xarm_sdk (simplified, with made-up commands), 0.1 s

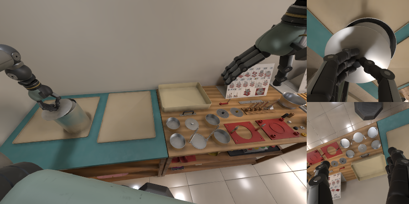R 472 -236 549, 0 0 -100, 0 100 0, 126, tips 0 -75 145, 23 74 147, 0 74 147, -23 74 147. L 441 677 252, 0 -1 -100, 88 -47 1, 7, tips 0 12 144, 23 -5 144, 0 -13 147, -23 -9 145. Base. Camera 132 17 754, 66 12 -74, 18 -98 0
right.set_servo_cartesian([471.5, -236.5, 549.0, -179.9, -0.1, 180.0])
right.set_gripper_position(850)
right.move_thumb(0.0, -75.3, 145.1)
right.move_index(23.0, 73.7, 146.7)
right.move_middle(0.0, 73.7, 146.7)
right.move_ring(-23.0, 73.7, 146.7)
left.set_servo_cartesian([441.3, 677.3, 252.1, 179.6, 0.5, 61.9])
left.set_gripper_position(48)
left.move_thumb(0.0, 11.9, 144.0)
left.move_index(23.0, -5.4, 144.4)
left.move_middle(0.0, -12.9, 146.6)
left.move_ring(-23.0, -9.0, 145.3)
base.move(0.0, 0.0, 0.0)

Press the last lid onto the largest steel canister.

right.set_servo_cartesian([471.7, -236.5, 548.9, -179.9, -0.2, 180.0])
right.move_index(23.0, 73.6, 146.8)
right.move_middle(0.0, 73.6, 146.8)
right.move_ring(-23.0, 73.6, 146.8)
left.set_servo_cartesian([440.1, 694.2, 250.4, 179.8, 0.2, 61.5])
left.set_gripper_position(0)
left.move_thumb(0.0, 5.4, 141.0)
left.move_index(23.0, -5.4, 144.1)
left.move_middle(0.0, -4.5, 143.3)
left.move_ring(-23.0, -4.7, 143.5)
